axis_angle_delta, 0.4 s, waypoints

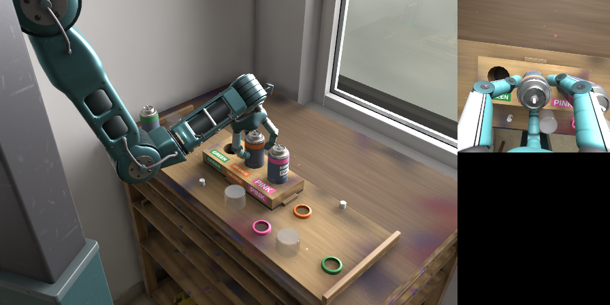R 449 -226 105, 25 -12 -96, -79 -60 -13, 47, tips 0 -31 152, 28 16 152, -28 16 152. Base. Camera -454 -481 769, 76 27 -59, 32 -95 -2

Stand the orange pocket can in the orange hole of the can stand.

position: -0.1 0.0 0.1; gripper: 5.0; thumb: 0.0 -0.1 0.0; index: 0.1 0.1 0.0; middle: -0.1 0.1 0.0
base: 0.0 0.0 0.0
